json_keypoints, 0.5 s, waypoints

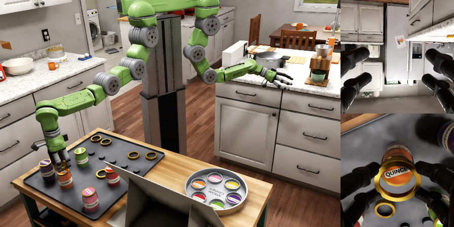R 282 -738 126, 0 0 -100, -99 -12 0, 40, tips 19 -27 146, 18 28 146, -18 28 145, -18 -27 145. L 329 634 167, 77 54 -35, -57 82 0, 67, tips 18 42 147, 18 -42 147, -18 -42 147, -18 42 147. Base. Camera 1420 -846 883, -77 44 -46, 52 85 -5
{"right": {"points": [281.9, -737.8, 246.1, 311.4, -734.3, 126.1, 252.2, -741.4, 126.1], "thumb": [18.6, -27.2, 145.5], "index": [18.4, 28.4, 145.5], "middle": [-18.4, 28.4, 145.5], "ring": [-18.4, -27.4, 145.2]}, "left": {"points": [237.1, 569.6, 208.6, 304.0, 670.1, 167.2, 354.2, 598.6, 166.9], "thumb": [18.4, 41.6, 147.0], "index": [18.4, -41.8, 146.8], "middle": [-18.4, -41.8, 146.8], "ring": [-18.4, 41.8, 146.8]}, "base": [0.0, 0.0, 0.000]}

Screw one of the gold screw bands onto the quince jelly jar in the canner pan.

{"right": {"points": [281.8, -738.4, 228.1, 304.3, -735.2, 108.1, 259.3, -740.5, 108.1], "thumb": [18.1, 1.7, 133.7], "index": [21.4, -13.5, 125.6], "middle": [-16.4, -13.7, 125.4], "ring": [-16.4, 12.7, 126.9]}, "left": {"points": [236.4, 570.2, 207.4, 303.5, 670.9, 166.5, 353.9, 599.3, 166.7], "thumb": [18.4, 42.2, 147.0], "index": [18.4, -41.9, 146.9], "middle": [-18.4, -41.9, 146.9], "ring": [-18.4, 41.9, 146.8]}, "base": [0.0, -0.2, 0.001]}
